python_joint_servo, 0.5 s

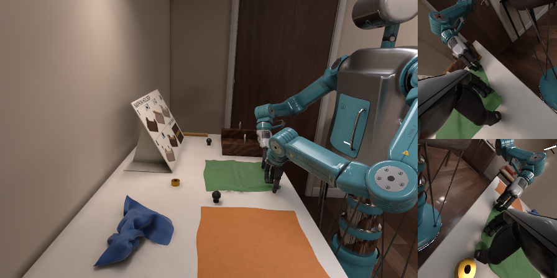R joints 34 46 -51 112 72 -63 -38, 366 -133 18, 0 0 -100, 11 99 0, 45, tips 15 17 124, 21 76 125, 4 77 125. L joints 36 31 -53 106 65 -68 -37, 377 57 15, 0 -2 -100, -3 100 -2, 46, tips 15 -15 124, 21 -76 125, 4 -77 126. Torso joints 347. Base. Camera 605 895 436, 0 -95 -30, -100 -2 4
right.servo_j([0.590, 0.798, -0.892, 1.963, 1.249, -1.095, -0.655])
right.gripper.move(0.045)
right.move_thumb(0.015, 0.017, 0.124)
right.move_index(0.021, 0.076, 0.125)
right.move_middle(0.004, 0.077, 0.125)
left.servo_j([0.637, 0.545, -0.920, 1.847, 1.141, -1.185, -0.646])
left.gripper.move(0.046)
left.move_thumb(0.015, -0.015, 0.124)
left.move_index(0.021, -0.076, 0.125)
left.move_middle(0.004, -0.077, 0.126)
torso.move(0.347)
base.move(0.000, 0.000, 0.000)

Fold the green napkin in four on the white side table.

right.servo_j([0.591, 0.797, -0.892, 1.962, 1.249, -1.097, -0.654])
right.move_index(0.021, 0.076, 0.126)
left.servo_j([0.628, 0.566, -0.912, 1.846, 1.157, -1.179, -0.668])
left.gripper.move(0.047)
left.move_thumb(0.015, -0.014, 0.125)
left.move_index(0.021, -0.077, 0.126)
left.move_middle(0.004, -0.076, 0.126)
